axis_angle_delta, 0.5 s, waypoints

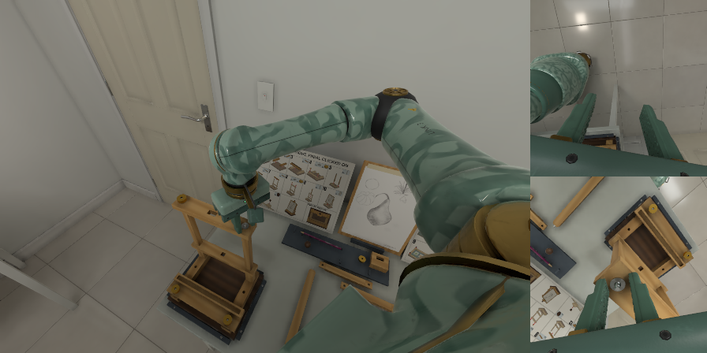R 368 -179 348, 0 0 -100, -1 100 0, 26. L 354 402 368, -1 0 -100, 98 18 -1, 54. Base. Head -35 42. Camera 98 -48 766, 61 -43 -67, -57 -82 0

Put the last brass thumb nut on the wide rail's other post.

right position: -3.9 -4.2 1.4; rotation: 0.01 -0.03 1.00 3.5
left position: 0.0 0.0 0.0
base: 0.0 0.0 0.0
head: 0.1 0.0
